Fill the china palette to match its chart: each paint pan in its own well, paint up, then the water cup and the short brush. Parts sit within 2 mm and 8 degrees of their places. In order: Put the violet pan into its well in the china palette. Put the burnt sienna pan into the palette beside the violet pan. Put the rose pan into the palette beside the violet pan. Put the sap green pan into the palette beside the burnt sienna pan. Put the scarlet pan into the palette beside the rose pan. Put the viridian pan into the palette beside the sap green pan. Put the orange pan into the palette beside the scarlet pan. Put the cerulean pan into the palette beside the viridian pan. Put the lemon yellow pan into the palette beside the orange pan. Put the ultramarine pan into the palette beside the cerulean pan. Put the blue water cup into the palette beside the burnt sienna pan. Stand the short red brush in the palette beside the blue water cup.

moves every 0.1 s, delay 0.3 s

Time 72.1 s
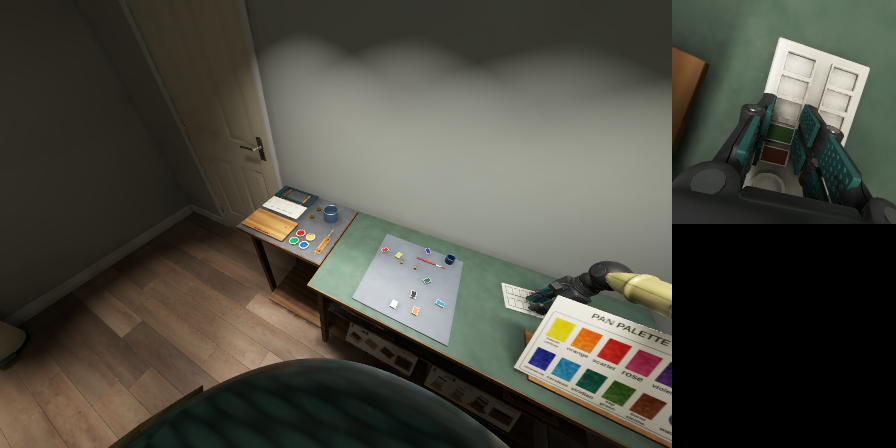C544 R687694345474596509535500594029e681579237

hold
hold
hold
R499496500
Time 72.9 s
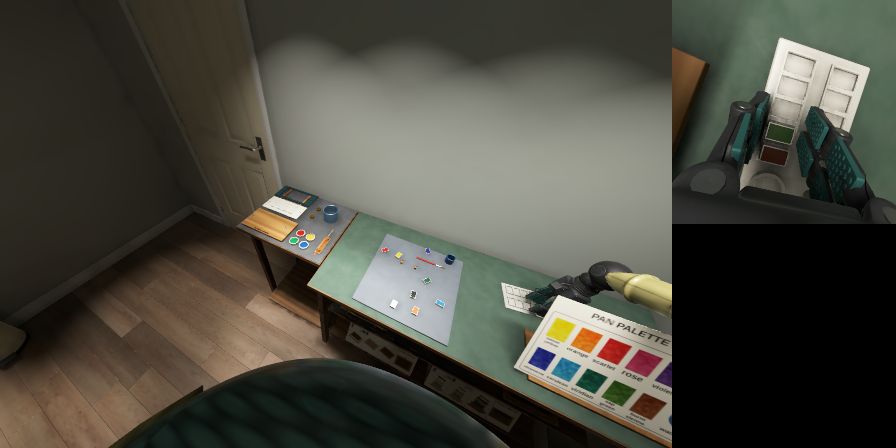C544 R687693345474596509535500594042e681579237

R464477519500503500500
R456484524500505500500
R453489526500506500500
R452493527499507500500e495497521
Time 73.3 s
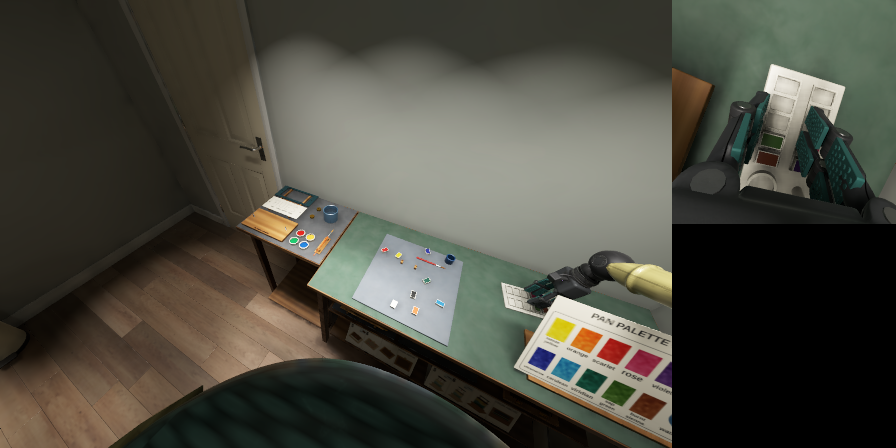C544 R677683350474596510537500593042e681574238

R452496526500509500500e493497523
R451498526500510501500e492494527
R452499526500510501500e491496528
R452497527500511500500
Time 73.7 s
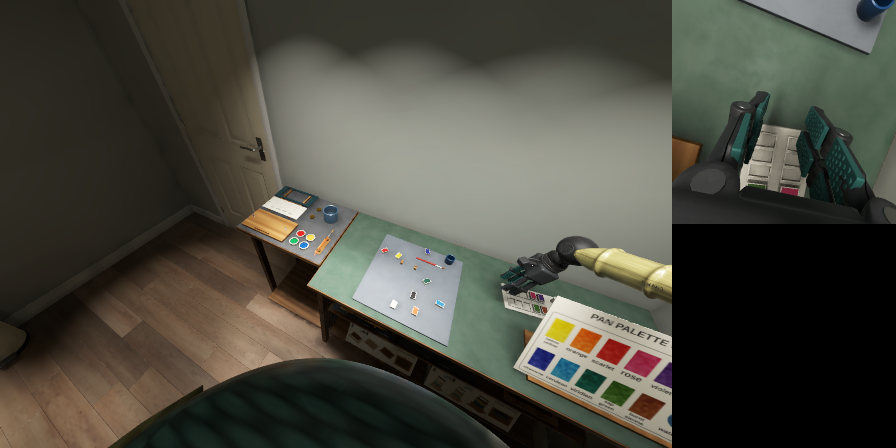C544 R657680362476596513547500588042e679571247

R451500526500511500500
R451499527501511500500
R451500526500511500500
R452500525500510500500
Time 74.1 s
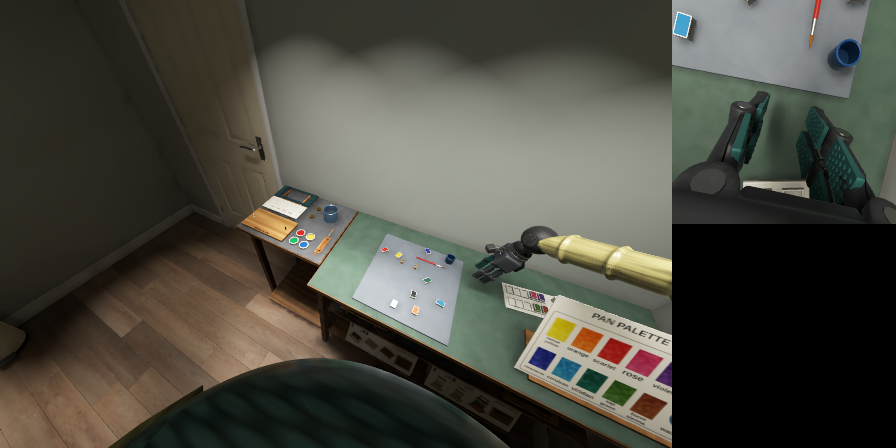C544 R636679373478596516560500580042e674568261

R452499526500510500500
R452499526500511500500
R451499527501511500500
R452500526500511500500e474498537
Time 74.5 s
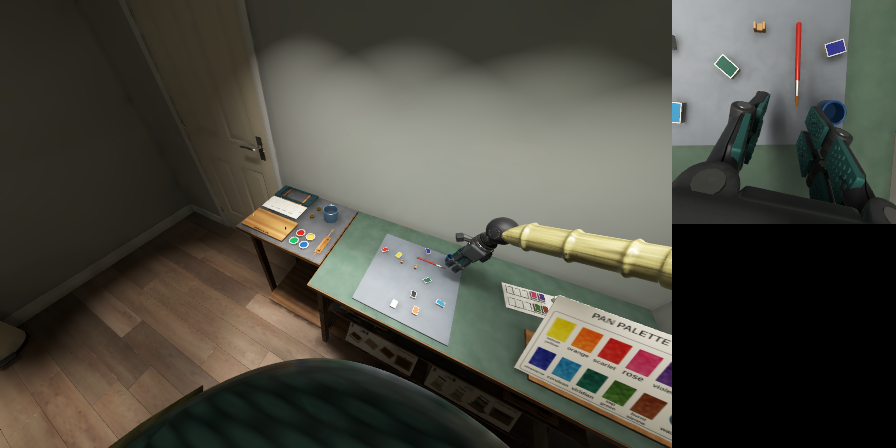C544 R616679385481596519572500569042e666565277

R452499526500511501500
R453500526501510501500
R452501526501510500500
R451503525500509500500
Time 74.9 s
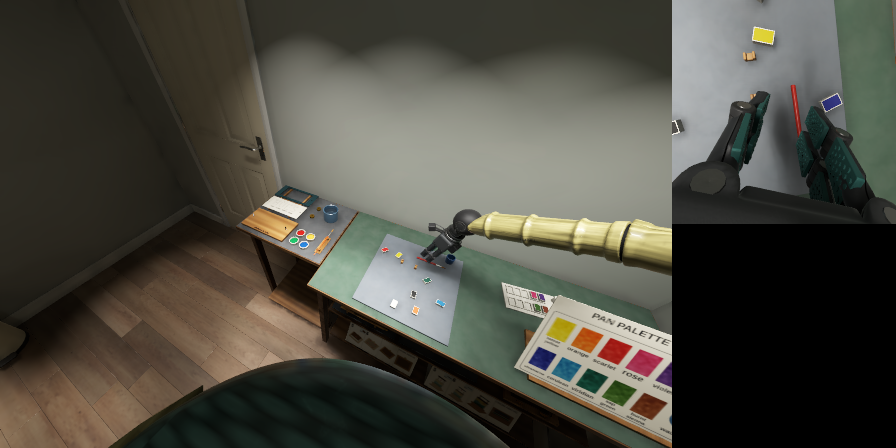C544 R595679396484596522583501556042e655563293

R451504526500508500500
R455507525500507500500
R459510522500505500500
R467513517501503500500
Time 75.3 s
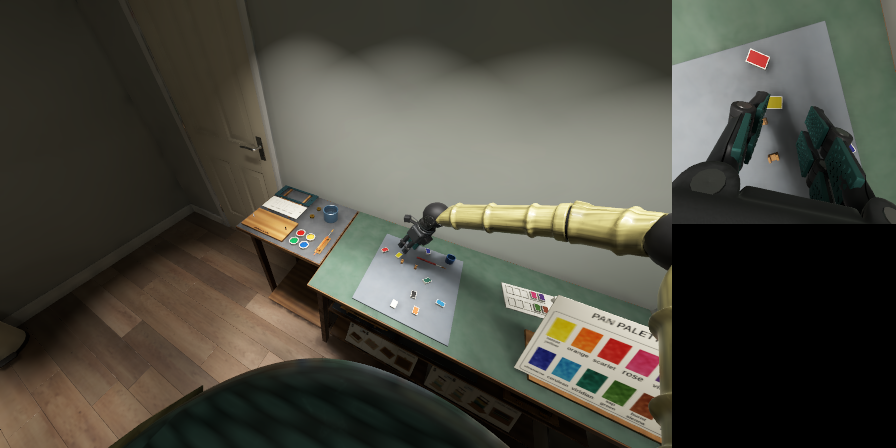C544 R572681409488596524590501543042e640563309

R476515513501502500500
R485515508
R493512503
R499507501
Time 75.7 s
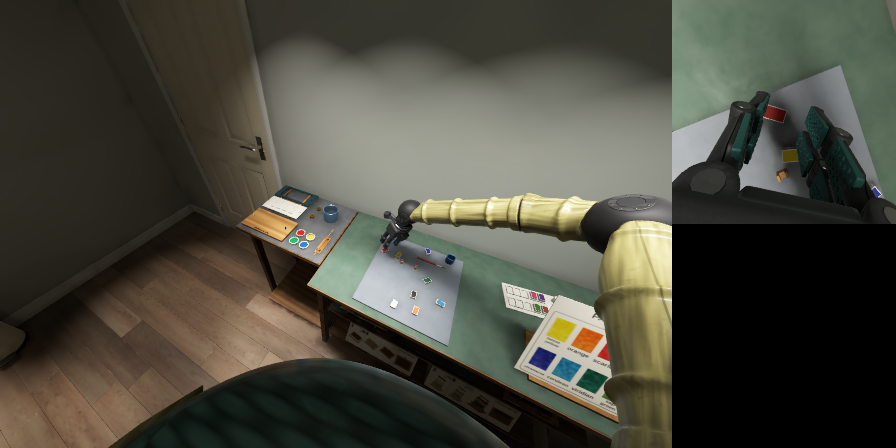C544 R560686416489596525592501539042e627568319

hold
hold
hold
hold
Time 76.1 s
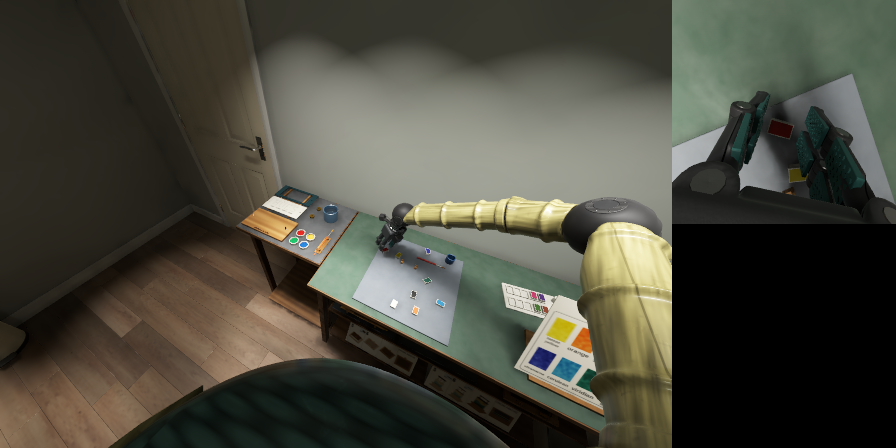C544 R558690417489596525592501539042e625570321

hold
R500500499
hold
R500500500
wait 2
R500502500500501500500
R500503500
R500505501500501500500
R500506501
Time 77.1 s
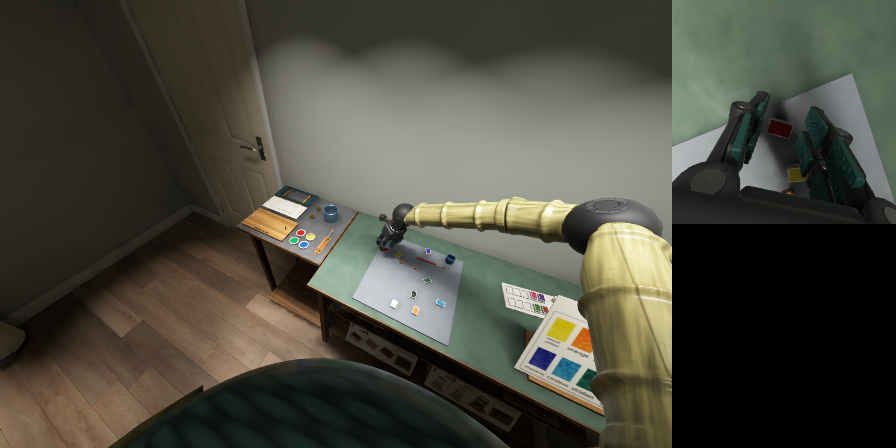C544 R558690417489596525592501539042e625571321

R500508500500501500500
R500507500
R500505500
R500503500
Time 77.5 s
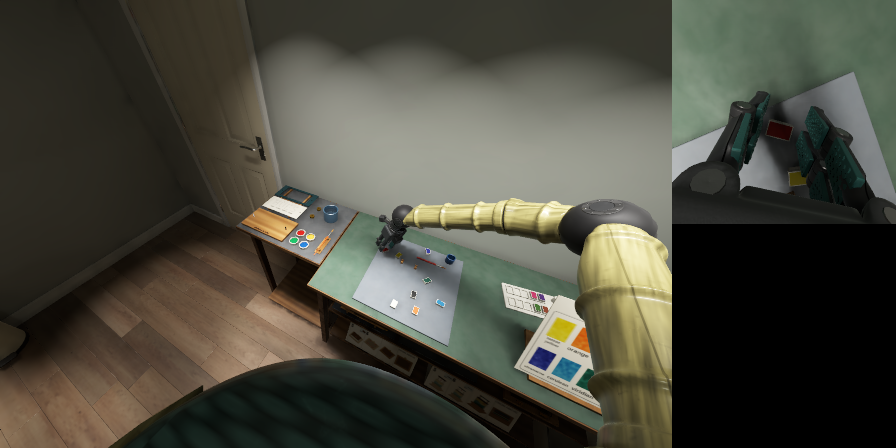C544 R558692417489596526593501537042e624572321

hold
hold
R499500500
hold
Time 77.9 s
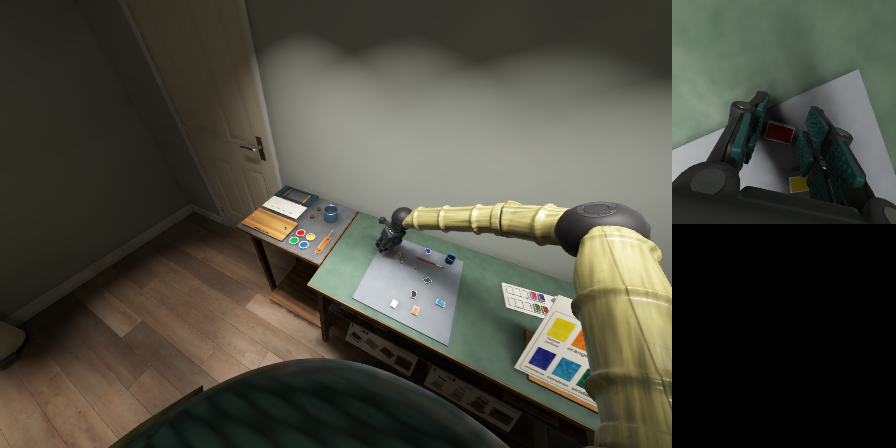C544 R558695417489596526593501537042e624573321

hold
hold
R500500500500500500483
hold
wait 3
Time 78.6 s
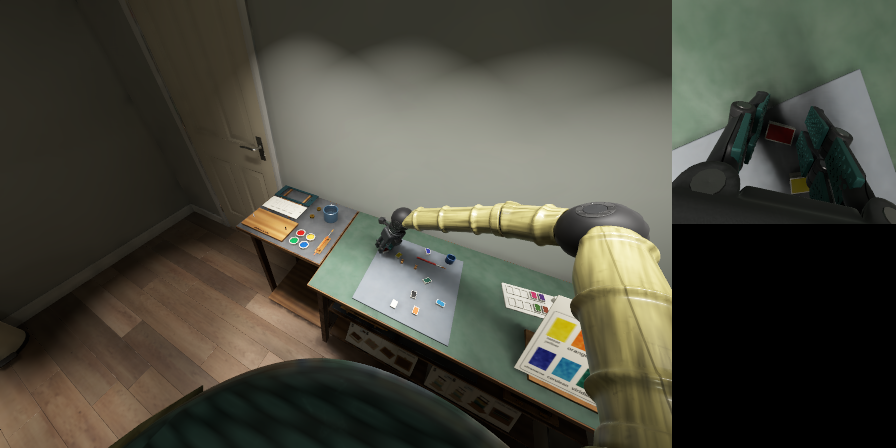C544 R558695417489596526593501537036e624574322

R500499500500500500494
R500496500
R500490500
R504482498
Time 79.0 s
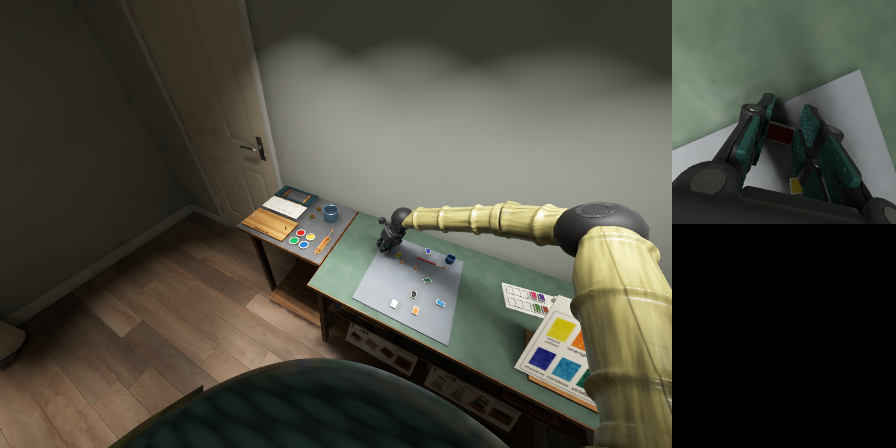C544 R558695417489596526593501537029e624574322

R511473494500499500500
R523471489500498500500
R537475483500496500500
R547483479499494500500
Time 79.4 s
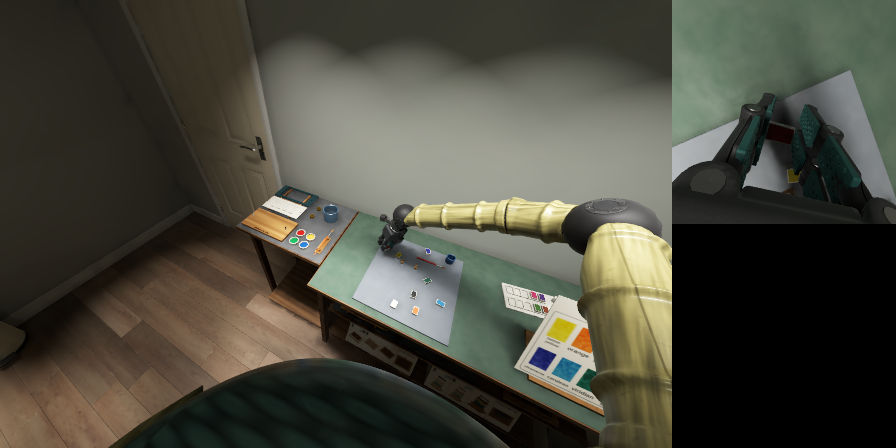C544 R560688416489596526593500537029e627568319

R552489478499493500500
R552494477499491500500
R551496477500489500500
R551498478500489500500
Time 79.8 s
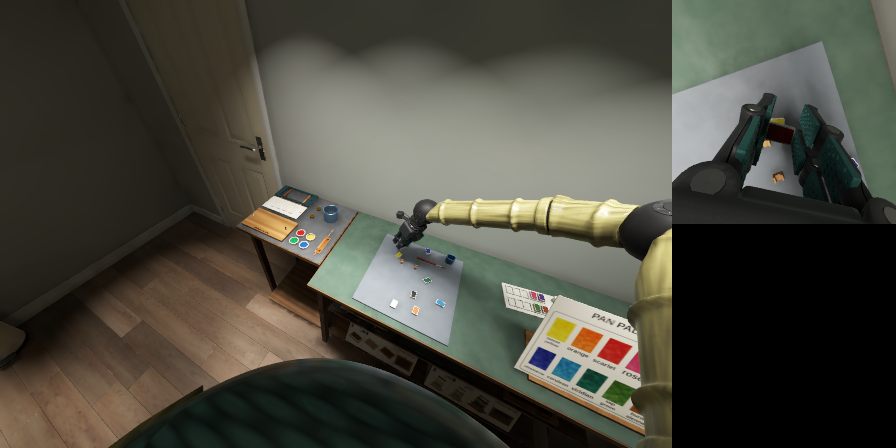C544 R579679408487596525590500544029e642563307

R552499477500488500500
R551500477500488500500
R551500477500488500500
R551500477500488499500
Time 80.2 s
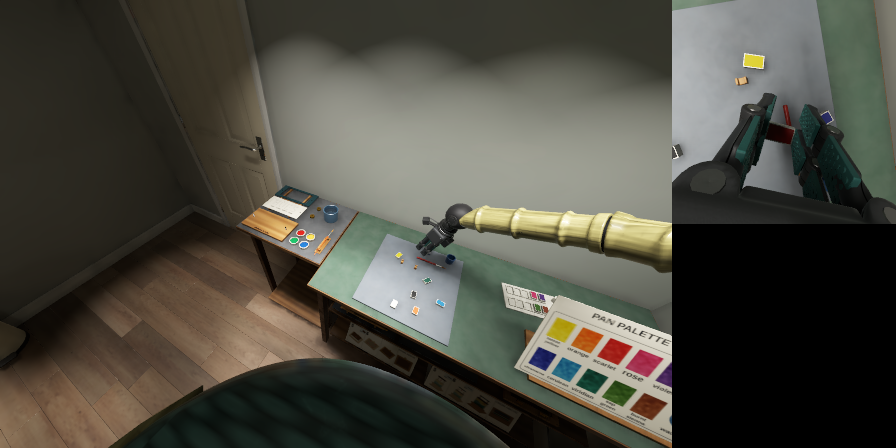C544 R601678398483596522581500559029e657564291

R550500478500489499500
R551500478499489500500
R551500478500488500500
R551500477500488500500
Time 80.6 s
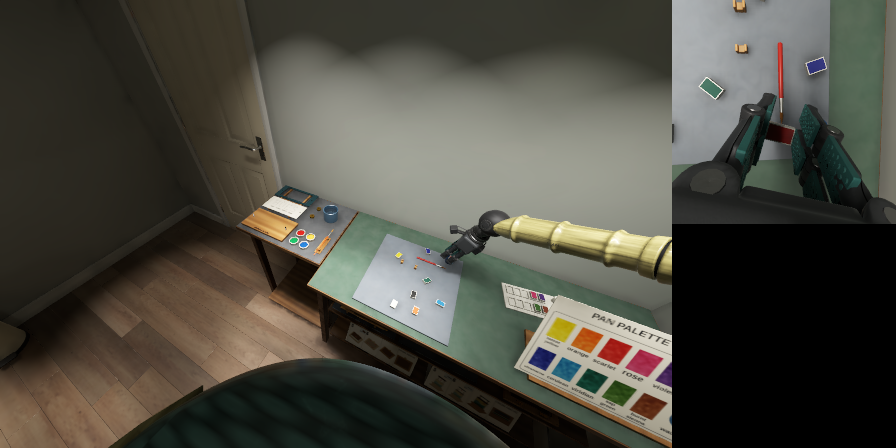C544 R623678388480596519569500572029e667568275

R551500477500488499500
R550500478500488499500
R551501477500488500500
R551504477500489500500
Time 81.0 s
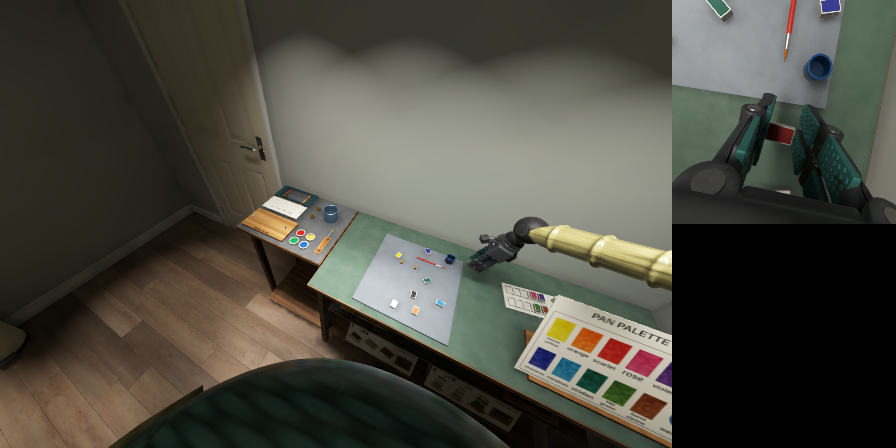C544 R646678378476596515555500583029e674571262

R550506478500491499500
R548509479500492499500
R544512481500494499500
R535516484499496499500
